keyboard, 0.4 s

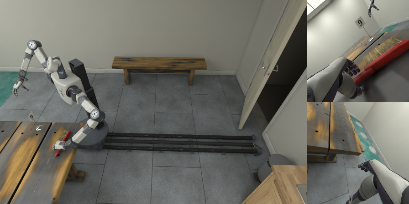R -1423 1352 1516, 0 100 0, -67 0 -74, 96, tips 15 -12 123, 21 106 124, 4 106 125, -13 107 122, -28 104 102. L -853 1498 920, -36 93 8, 91 37 -20, 43, tips 15 -18 124, 21 -76 126, 4 -77 126, -12 -78 122, -27 -79 109. Base. Camera 1523, -1 71 71, 100 1 0

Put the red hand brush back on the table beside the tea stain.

L> x13 thumb 0 -7 -1 index 0 10 -1 middle 0 8 -1 ring 0 8 0 little 0 7 0
